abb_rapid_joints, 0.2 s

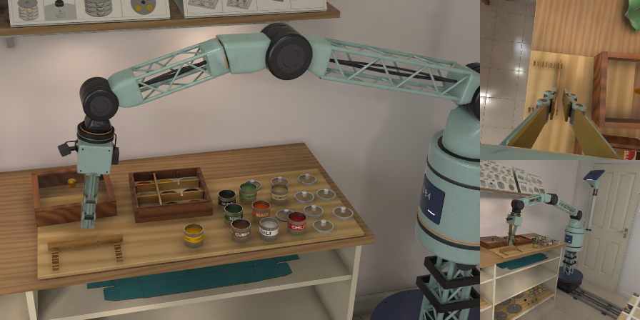R joints -3 70 35 -2 66 5, 1174 42 95, 15 -2 -99, -4 -100 1, 16. Torso joints 158. Camera 1190 1565 1066, -24 -85 -47, -97 26 2
MoveAbsJ [-2.5,70.4,35.0,-1.6,65.7,5.2], vmax, fine, tool0;
g_MoveTo 16.0;
Set_torso [158.2];

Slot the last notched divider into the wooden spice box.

MoveAbsJ [-2.6,71.4,34.3,-0.5,64.2,3.1], vmax, fine, tool0;
